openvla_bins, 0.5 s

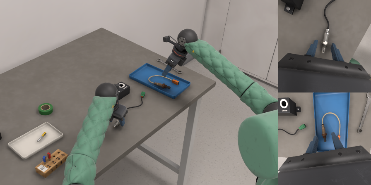R 130 -101 1914, -38 63 68, 45 -51 73, 45. L -94 119 1717, 14 54 83, 88 31 -35, 45. Camera 2000, 5 -80 -59

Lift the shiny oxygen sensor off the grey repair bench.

131 122 122 128 128 128 104 129 131 134 129 128 129 11
